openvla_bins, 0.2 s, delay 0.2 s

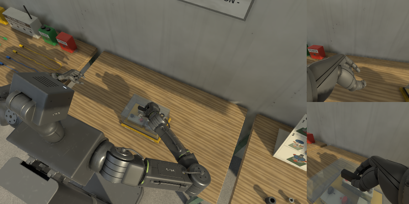R -41 43 1157, -49 19 85, 36 -84 40, 11, tips 13 27 104, 17 51 105, 4 50 105, -10 48 103, -23 47 91. L -398 -125 1193, 70 38 60, -4 86 -51, 16, tips 13 -19 105, 13 -59 106, 5 -37 62, -8 -34 55, -18 -33 50. Base. Camera 1187, 0 -50 -86

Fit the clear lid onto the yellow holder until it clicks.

128 128 128 128 128 128 0 127 127 129 128 128 128 128 128 129 128 126 127 129 129 128 128 128 128 128 128 128 50 128 128 128 128 128 128 128 128 128 128 128 128 128 128 128 128 128 128
